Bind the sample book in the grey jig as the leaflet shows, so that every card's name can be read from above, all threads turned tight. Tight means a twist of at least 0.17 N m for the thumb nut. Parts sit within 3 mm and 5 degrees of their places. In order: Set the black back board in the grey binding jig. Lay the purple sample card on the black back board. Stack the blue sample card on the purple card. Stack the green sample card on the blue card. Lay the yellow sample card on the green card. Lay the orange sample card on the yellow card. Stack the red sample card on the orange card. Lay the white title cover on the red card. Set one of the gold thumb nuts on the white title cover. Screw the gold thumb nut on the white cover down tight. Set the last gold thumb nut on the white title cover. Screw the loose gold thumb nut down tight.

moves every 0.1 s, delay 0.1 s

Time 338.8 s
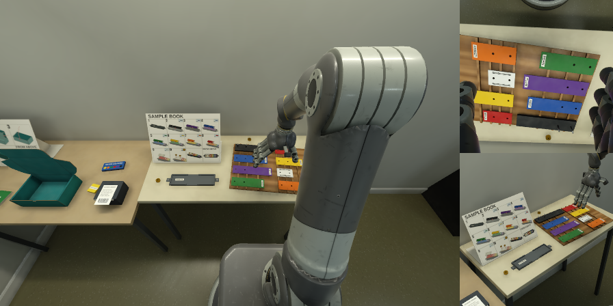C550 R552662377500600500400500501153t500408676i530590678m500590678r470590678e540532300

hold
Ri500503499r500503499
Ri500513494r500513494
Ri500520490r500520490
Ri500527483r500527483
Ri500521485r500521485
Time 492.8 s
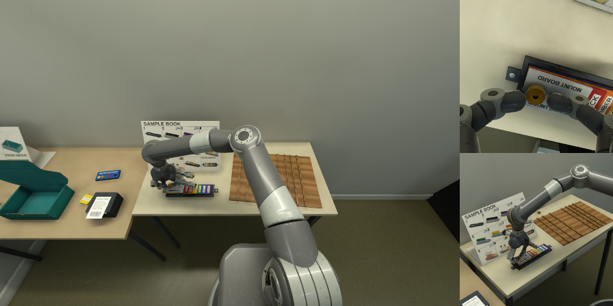C550 R422711371498600500595502531024t500475658i530617663m500523660r470625657e516613353

R500500500499450500500
R499500500500450500500
R499500500500450500500i500505496e501520500
R500500500500450500500i500505496
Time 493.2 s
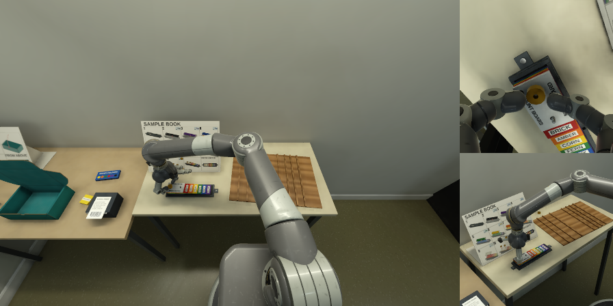C550 R422711371499600498546502589024t500475658i530620661m500523660r470625657e517621354

R500500500500450500500
R499500500500449500500i500502498e500517498
R499500500500460500500i500502498
R500501500500481500500
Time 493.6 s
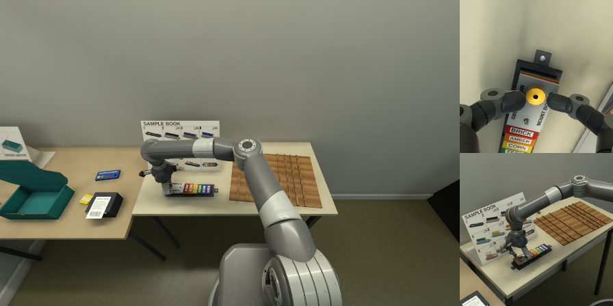C550 R422711371500600498470502595024t500475658i530623659m500523660r470625657e518629354

Ri500503497
hold
hold
Rt500505500i500502498m500495500
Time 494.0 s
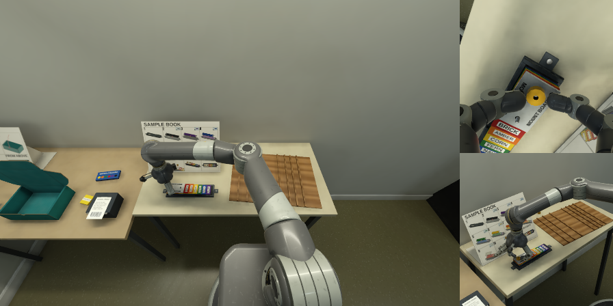C550 R422712371501600498454502589024t500475658i530622659m500523660r470625657e517631353

hold
Rm500495500
Rt500503500i500503497m500495500
Rt500499499m500499499
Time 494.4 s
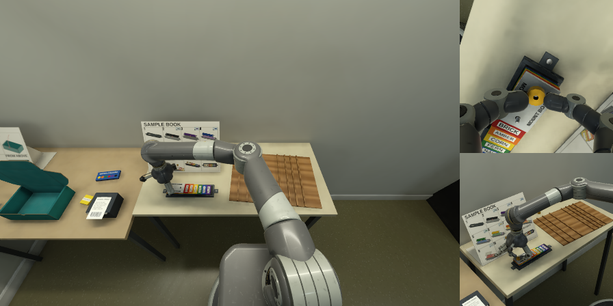C550 R422712371501600498455502589017t500479658i530621660m500519660r470625657e517631353

Rt500501498i500502498m500496497r500499501
Rt500503497i500498501m500493496r500495505
Ri500494504r500490508
R500500500500512500500t500505498i500493505m500492497
R501500500500533500500i500496503r500492506e501492501
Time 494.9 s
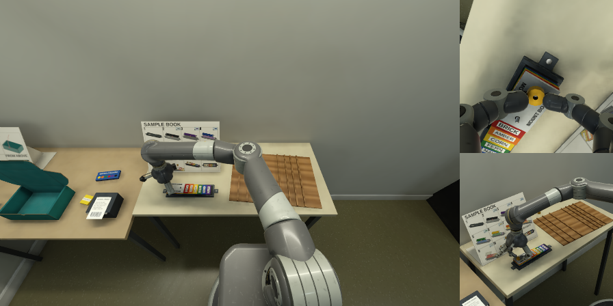C550 R422712371501600498455502589016t500479658i530615666m500518660r470619662e517631353

R501501500500547500500i500499501r500492505
R501501500500551500500r500492505
R501502500500551500500i500501499r500492505e499485501
R501502499500551500500r500492505
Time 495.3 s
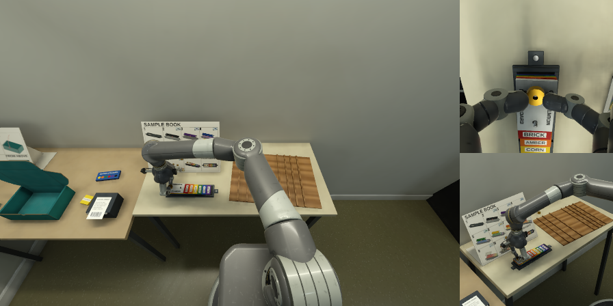C550 R422712372499600498515502599016t500479658i530608670m500518660r470609669e517625354

R502501499500550500500r500492505e501484500
R501501499500549500500i500497502r500493503
R501501499500550500500i500495503r500496502e496485499
R501501499500550500500r500497501
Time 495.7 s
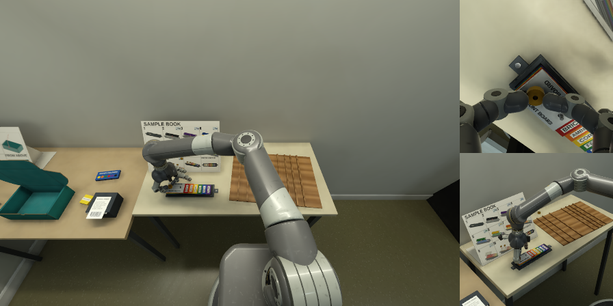C550 R422711371498600499580502560016t500479658i530608670m500518660r470599675e517617354

R501501499500550500500i500498501r500496502
R500501498500550500500i500498501
R500501498500550500500e493482495
R500501499500551500500i500498501
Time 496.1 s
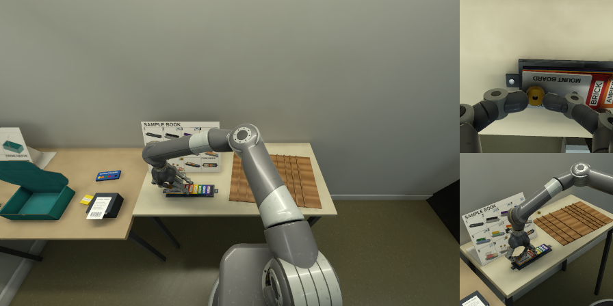C550 R422712371498600501599502487016t500479658i530603673m500517660r470597676e514609353

R500501499500552500500
R499501499500553500500i500498501m500493497e488483493
R499501499500553500500
R499501499500552500500
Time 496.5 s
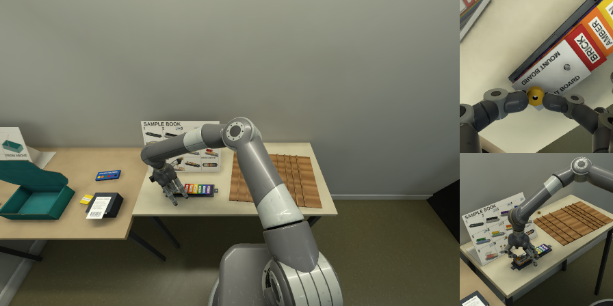C550 R422712371499600502560502420016t500478658i530601674m500517660r470595677e510600350

R499501500500552500500i500498501
R499501500500552500500
R499501500500553500500e486489490
R499501500500553500500
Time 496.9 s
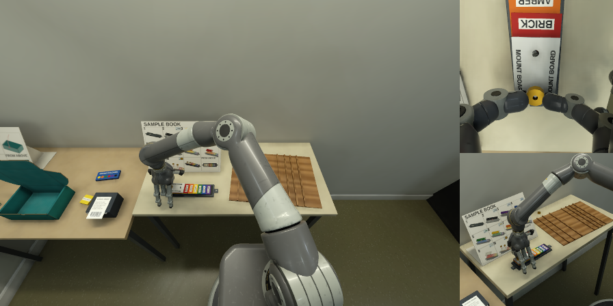C550 R422712371500600502483502401016t500479658i530600675m500517660r470595677e503592345

R499501501500552500500
R499501501500552500500
R499501501500549500500
R499501501500530500500
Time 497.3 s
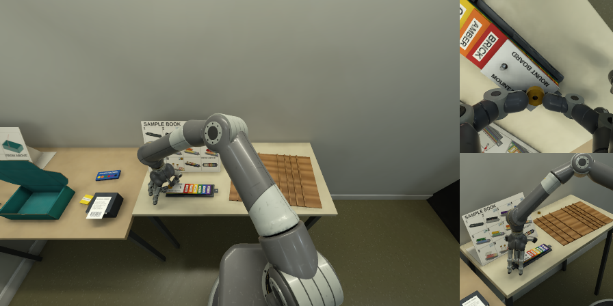C550 R422712371502600501417502444016t500478658i530599675m500517660r470595677e497588340

R500501501500510500500
hold
hold
R500500500t500503499m500496499
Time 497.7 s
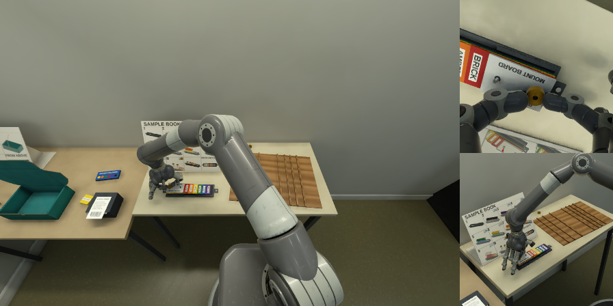C550 R422712371502600501405502469016t500478658i530599675m500517660r470595677e495586338

R500500500500495500500t500501500m500499500
R500500500500477500500t500498500m500502500
R501500499500457500500t500497500m500503500
R501500499500448500500t500496500m500504500
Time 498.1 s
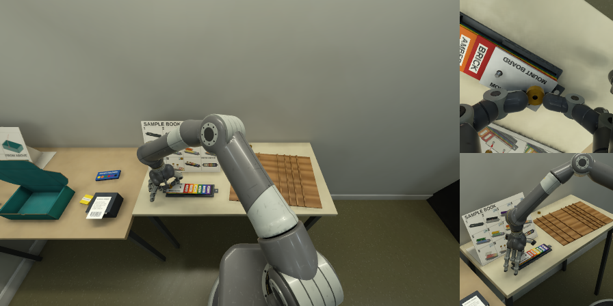C550 R422712371502600501415502447017t500478658i530599675m500518660r470595677e496587339

R501500499500447500500t500498500i500503498r500504498e517514514
R501500500500447500500i500514491m500502500r500516491
R501500501500448500500i500519488m500502500r500522487
R501500500500448500500i500516489m500501500r500521486
